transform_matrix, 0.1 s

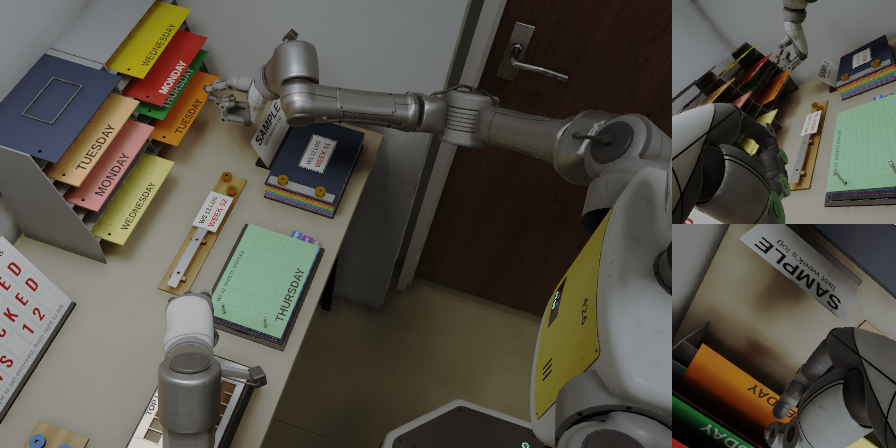R 811 -380 168, 98 0 -21, -21 0 -98, 0, tips 17 39 134, 17 62 136, 7 47 80, -11 43 71. L 618 89 160, 13 -23 -96, -49 83 -27, 0, tips 25 -67 94, 24 -58 110, 6 -43 69, -11 -41 63. Base. Camera 346 483 1128, 12 -56 -82, -95 -31 8
right matrix: 0.003 -0.206 0.979 0.811 -1.000 0.003 0.004 -0.380 -0.003 -0.979 -0.206 0.168; gripper: 0.000; thumb: 0.017 0.039 0.134; index: 0.017 0.062 0.136; middle: 0.007 0.047 0.080; ring: -0.011 0.043 0.071
left matrix: -0.863 -0.487 0.133 0.618 -0.504 0.832 -0.232 0.089 0.002 -0.267 -0.964 0.160; gripper: 0.000; thumb: 0.025 -0.067 0.094; index: 0.024 -0.058 0.110; middle: 0.006 -0.043 0.069; ring: -0.011 -0.041 0.063
base: 0.000 0.000 0.000

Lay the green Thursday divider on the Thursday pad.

right matrix: 0.001 -0.206 0.979 0.826 -1.000 0.000 0.001 -0.393 0.000 -0.979 -0.206 0.168
left matrix: -0.864 -0.487 0.132 0.618 -0.504 0.832 -0.233 0.089 0.004 -0.268 -0.963 0.161; thumb: 0.024 -0.065 0.104; index: 0.023 -0.051 0.075
